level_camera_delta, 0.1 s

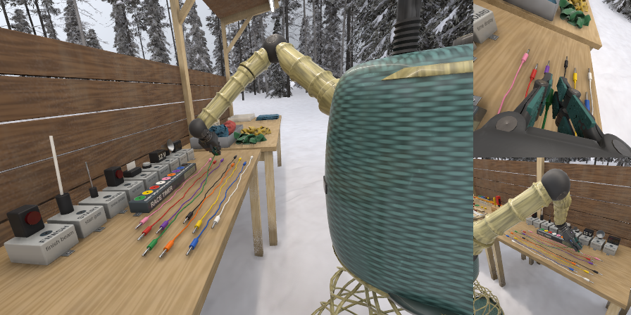R -130 269 1190, 20 61 76, 98 -7 -21, 12. Base. Camera 368, -2 26 97, 100 9 0

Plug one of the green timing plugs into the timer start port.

R488450488483503498488 B500500500
